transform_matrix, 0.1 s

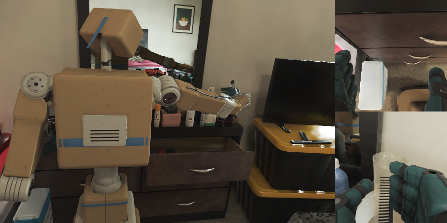R 637 -788 434, 98 8 -18, 10 -99 13, 35, tips 0 -54 180, 43 7 181, 14 7 181, -14 7 181, -43 7 181. L 348 297 160, 57 1 -82, 0 -100 -1, 156, tips 0 97 180, 43 -93 183, 14 -93 183, -14 -93 183, -43 -93 183. Camera -917 -37 868, 92 -21 -33, -20 -98 8
right matrix: 0.164 0.103 0.981 0.637 0.148 -0.986 0.079 -0.788 0.975 0.132 -0.177 0.434; gripper: 0.035; thumb: 0.000 -0.054 0.180; index: 0.043 0.007 0.181; middle: 0.014 0.007 0.181; ring: -0.014 0.007 0.181; little: -0.043 0.007 0.181
left matrix: 0.819 0.000 0.573 0.348 -0.005 -1.000 0.007 0.297 0.573 -0.008 -0.819 0.160; gripper: 0.156; thumb: 0.000 0.097 0.180; index: 0.043 -0.093 0.183; middle: 0.014 -0.093 0.183; ring: -0.014 -0.093 0.183; little: -0.043 -0.093 0.183

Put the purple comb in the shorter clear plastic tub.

right matrix: 0.170 0.108 0.980 0.629 0.154 -0.985 0.082 -0.791 0.973 0.137 -0.184 0.459
left matrix: 0.819 0.000 0.573 0.349 -0.005 -1.000 0.007 0.296 0.573 -0.008 -0.819 0.160
